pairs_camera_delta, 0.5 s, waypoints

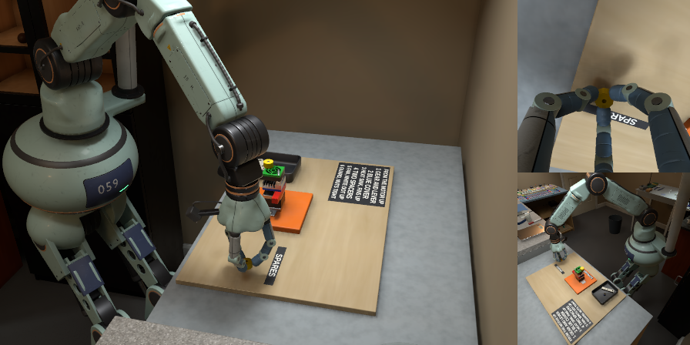R -24 166 1060, 3 87 49, 40 -46 79, 16, tips 0 -15 146, 14 8 146, -15 8 146. Base. Camera 717, -3 -87 -49

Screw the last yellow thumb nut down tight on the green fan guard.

position x=+23 y=-110 z=+26 rotation rx=-0.9 ry=-28.0 rz=-15.9 grip=-15 thumb thumb_x=+0 thumb_y=+10 thumb_z=-5 index index_x=-13 index_y=-7 index_z=-8 middle middle_x=+13 middle_y=-7 middle_z=-8 | base forward=+0 left=+0 turn_left=+0.0
